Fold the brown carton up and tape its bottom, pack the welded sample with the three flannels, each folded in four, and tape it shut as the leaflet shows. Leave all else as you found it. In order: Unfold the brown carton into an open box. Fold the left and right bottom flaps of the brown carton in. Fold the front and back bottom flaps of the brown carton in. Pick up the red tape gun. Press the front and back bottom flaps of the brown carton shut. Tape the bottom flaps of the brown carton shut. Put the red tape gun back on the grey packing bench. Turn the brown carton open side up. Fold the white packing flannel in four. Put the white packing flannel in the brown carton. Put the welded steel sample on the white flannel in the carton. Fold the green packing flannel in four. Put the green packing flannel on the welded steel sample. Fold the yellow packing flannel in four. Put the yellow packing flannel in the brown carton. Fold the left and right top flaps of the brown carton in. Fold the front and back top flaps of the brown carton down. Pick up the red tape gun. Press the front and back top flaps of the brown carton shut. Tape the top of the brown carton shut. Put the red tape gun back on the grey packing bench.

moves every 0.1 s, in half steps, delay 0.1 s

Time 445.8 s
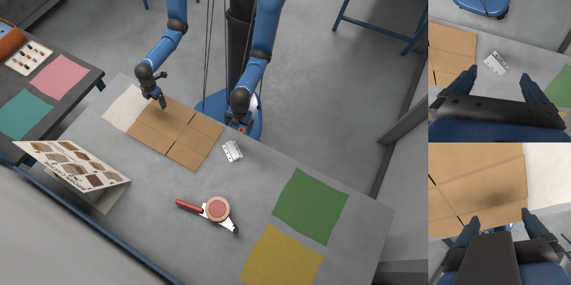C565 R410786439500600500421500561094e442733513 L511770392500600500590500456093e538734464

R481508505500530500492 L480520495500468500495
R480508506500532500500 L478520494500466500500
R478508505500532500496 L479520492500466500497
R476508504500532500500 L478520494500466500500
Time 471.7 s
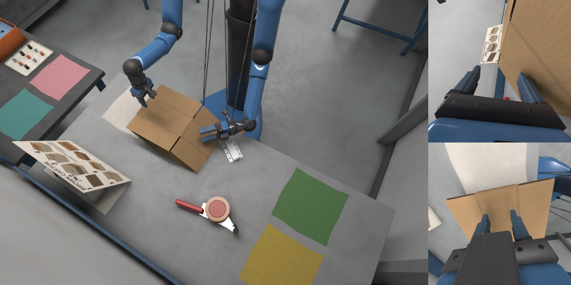C565 R407768428500600500552500586047e437728500 L468783389403500476501600500080e540735466

hold
hold
hold
R494500501497496501500
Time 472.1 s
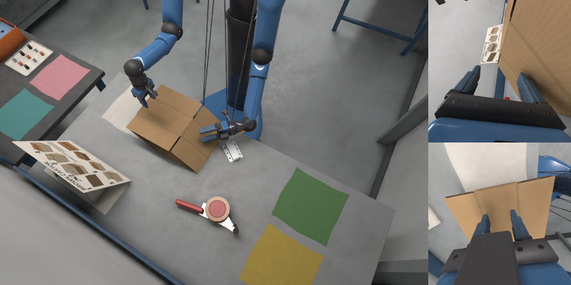C565 R408768428500600500552500586047e437728500 L468783389403500476501600500080e540735466

R490500505492494502500
R484500507486490503500 L500500500
R479502511481486505500 L503502499
R474502512476484504500 L503502499
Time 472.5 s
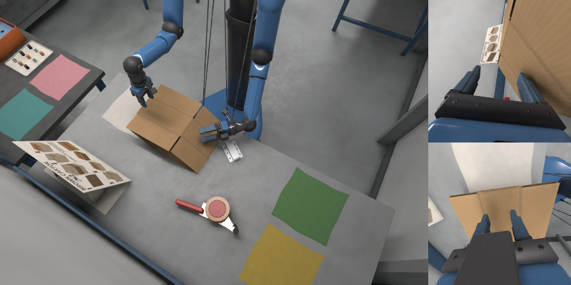C565 R405768429498600492546508588047e437729503 L468783389403500476500600500080e540735466

R471502513474484505500 L503502499
R471500513472482506500 L503502499
R471500513474482508500 L501502498
R471500513475482506500 L501502498
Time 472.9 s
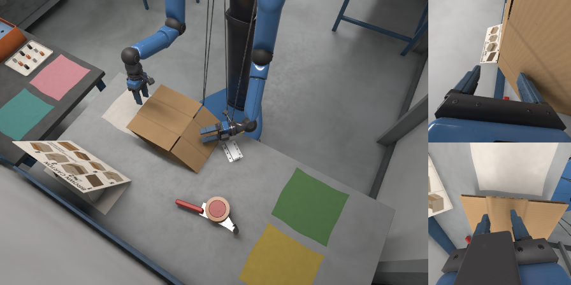C565 R398768432497596472533528590047e439732513 L468784389403500476501600500080e540735465

R471500513474482505500 L504504498
R471500513472482506500
R471500513472482506500 L503502499
R473500514474482505500 L503504499
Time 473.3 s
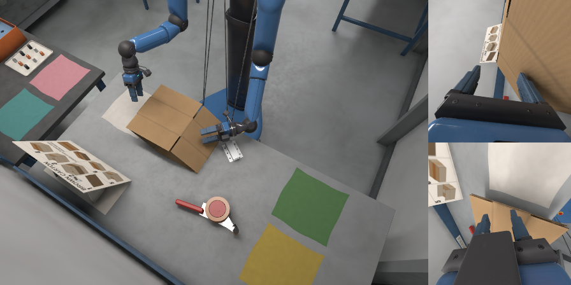C565 R392768434498588453519547586047e442734522 L469784388403500476500600500080e540734464

R473500514475482506500 L503504499
R477502511475482506500 L503502499
R479502511474482505500 L503502499
R485506509472482506500 L502504497
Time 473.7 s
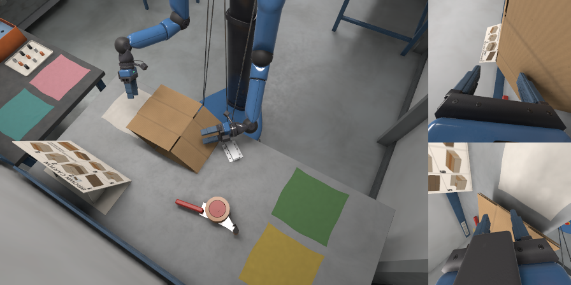C565 R386768437503577436505564577047e444735526 L470785388403500476500600500080e540734463

R489508507474482508500
R493510503475482506500 L503502499
R499512502474482505500 L503504499
R503514499472480506500
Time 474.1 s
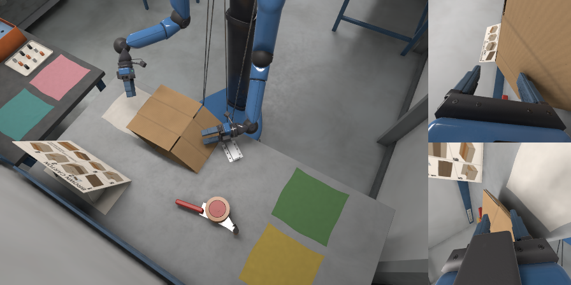C565 R384770438510562422492578562047e445735528 L470786388403500476500600500080e539734462

R506516499472482506500 L501502498
R508516498474482505500 L504504498
R511518497475482506503
R511518497475482506500 L503502499
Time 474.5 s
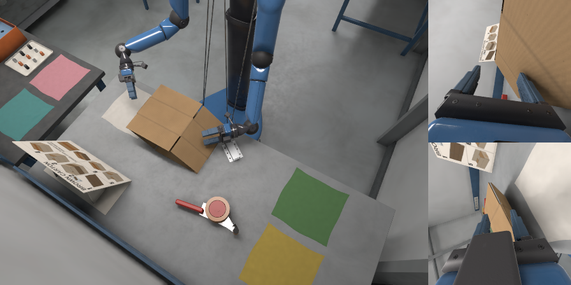C565 R385774438520545413481589542047e443735528 L471787387403500476500600500080e539734461

R513518498475482506500 L503504499
R521520492475482506500 L503504499
R533524485478486505500 L503502499
R544522475486492503500 L503502499
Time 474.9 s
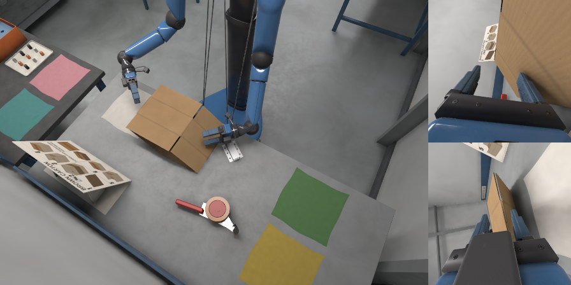C565 R389778437529531409473593524050e438734526 L471788387403500476501600500080e539734460

R551520471 L503502499
R544516478
R530510486 L501500498
R514498492502500501500
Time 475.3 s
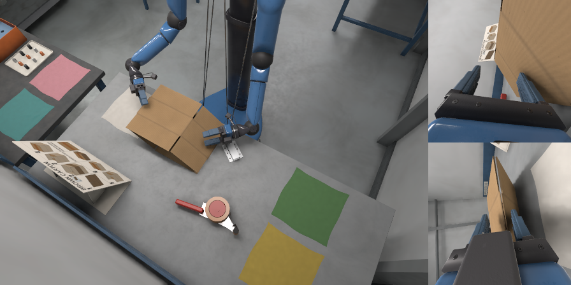C565 R399783431532526409471594517050e440734526 L471788387403500476500600500080e539734460

R505490496503500502500 L497496501
R501486498504500505500 L496494502
R504484498503500507500 L495494504
R507482497505500508500 L495492504
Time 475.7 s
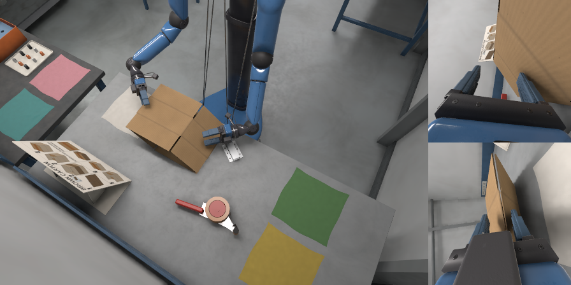C565 R400781430531529409468593519050e442735527 L471787387403501475501600500080e539734460

R508480498506498509500 L495492504
R508480495505498510500 L495492504
R508482495504500509500 L495492504
R509484494505500508500 L495492504
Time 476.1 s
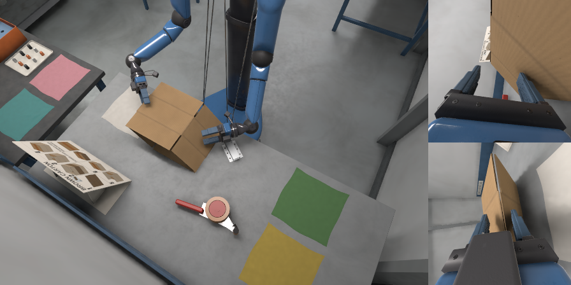C565 R402777429529535411461589523050e445735529 L470785388403501475501600500080e540734462

R510484495506500509500 L496494502
R510484495505500510500 L496494502
R511486493504500509500 L495494504
R511488493505500508500 L495496504
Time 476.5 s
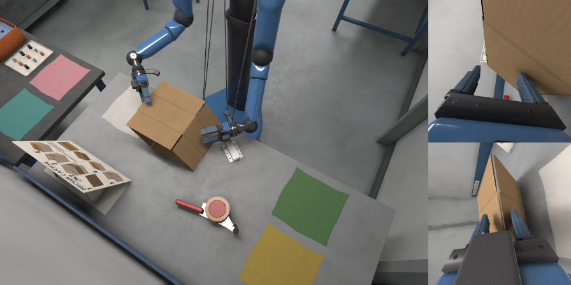C565 R404773428526541413455585527050e448735531 L469784388403501475501600499080e540734464

R511488493506500509500 L495496504
R512488491506500509500
R512490491505500508500 L496498502
R515494491504498509500 L496498502
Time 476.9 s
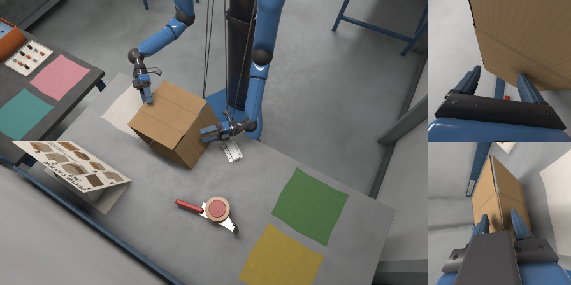C565 R406771427522547415449580531050e450735532 L469783388403501475501600499080e540735465

R515496491505498508500 L495498504
R515496491505500508500 L495500504
R514498492505500508500 L496500502
R513498494505500508500 L496500502
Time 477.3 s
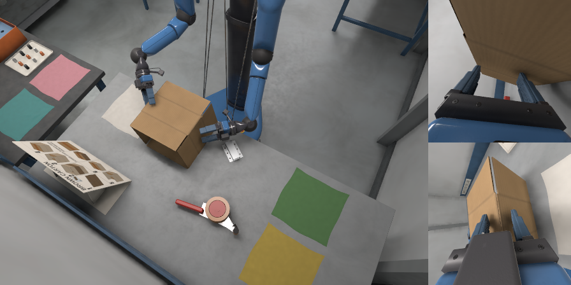C565 R409770425519552417444576534050e451735533 L468783389403501475501600499080e540735466

R510500495505500508500
R509502494 L496498502
R508504495502500504500
L493500503
